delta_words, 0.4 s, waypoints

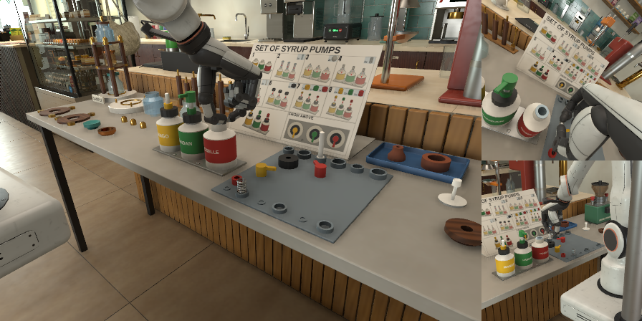R -35 216 677, 0 100 0, 79 0 62, 0, tips 24 51 154, 26 80 156, 9 63 92, -14 59 82, -31 58 74. Base. Camera 338, -2 41 91, 100 4 0

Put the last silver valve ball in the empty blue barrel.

R left 24 up 2 away 44 cw 1t501502499i500498499m500500500r500499500l501500500 B500500500
